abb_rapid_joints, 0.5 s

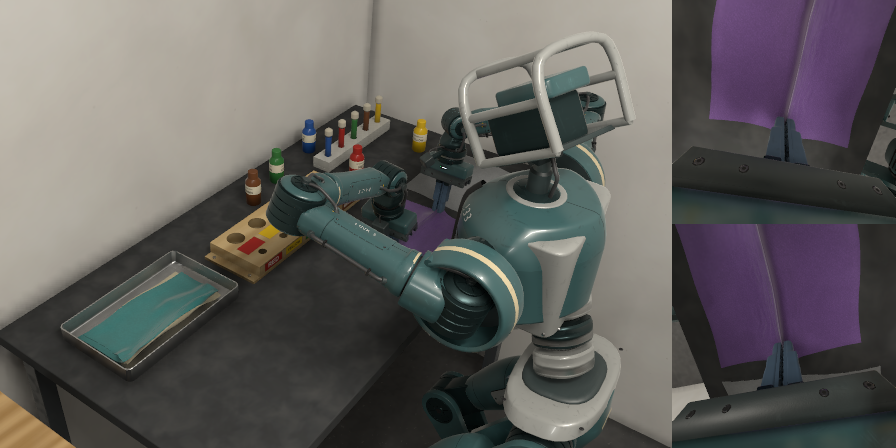R joints 91 84 -94 130 -84 79 -44, 324 -294 31, 0 20 -98, 100 -2 -1, 2. L joints 105 7 -106 108 -81 60 6, 334 -81 31, 0 -21 -98, -100 3 0, 2. Torso joints 293. Base. Camera -253 1090 1031, 43 -69 -58, -83 -55 4
T_ROB_R: MoveAbsJ [91.1,84.3,-94.1,129.8,-83.6,79.5,-43.9], vmax, fine, tool0;
T_ROB_R: g_MoveTo 2.1;
T_ROB_L: MoveAbsJ [104.8,7.4,-106.0,108.3,-81.5,60.4,6.4], vmax, fine, tool0;
T_ROB_L: g_MoveTo 2.2;
Set_torso [293.4];
Set_base [0.0,0.0,0.0];

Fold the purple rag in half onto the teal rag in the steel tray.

T_ROB_R: MoveAbsJ [95.9,84.0,-88.6,129.8,-77.2,86.6,-42.5], vmax, fine, tool0;
T_ROB_R: g_MoveTo 0.4;
T_ROB_L: MoveAbsJ [109.9,9.1,-101.7,108.7,-75.4,64.2,5.2], vmax, fine, tool0;
T_ROB_L: g_MoveTo 0.0;
Set_base [0.0,0.1,0.0];
